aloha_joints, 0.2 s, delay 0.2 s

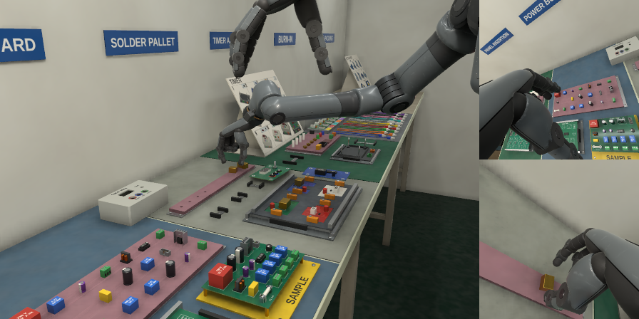R joints 17 42 -20 84 16 -64 55, 630 -421 52, 0 1 -100, 85 -52 0, 24, tips 17 18 123, 26 74 125, 6 44 75, -13 40 67. L joints 54 64 -37 132 57 -95 68, 533 142 363, 0 0 -100, -100 0 0, 96, tips 17 13 122, 29 -106 123, 6 -107 125, -18 -107 121. Torso joints 708. Base. Camera 577 711 401, 3 -95 -30, -100 -3 -1
[0.943, 1.122, -0.640, 2.303, 0.996, -1.662, 1.183, 1.00, 0.017, 0.013, 0.122, 0.029, -0.106, 0.123, 0.006, -0.107, 0.125, -0.018, -0.107, 0.121, 0.304, 0.725, -0.353, 1.458, 0.273, -1.115, 0.954, 0.25, 0.017, 0.018, 0.123, 0.026, 0.074, 0.125, 0.006, 0.044, 0.075, -0.013, 0.040, 0.067, 0.708, 0.000, 0.000, 0.000]

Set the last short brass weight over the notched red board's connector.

[0.942, 1.123, -0.640, 2.304, 0.997, -1.662, 1.183, 1.00, 0.017, 0.013, 0.122, 0.029, -0.106, 0.123, 0.006, -0.107, 0.125, -0.018, -0.107, 0.121, 0.298, 0.701, -0.367, 1.410, 0.242, -1.072, 0.974, 0.15, 0.017, 0.024, 0.123, 0.026, 0.067, 0.125, 0.006, 0.044, 0.075, -0.013, 0.040, 0.066, 0.708, 0.000, 0.000, 0.000]
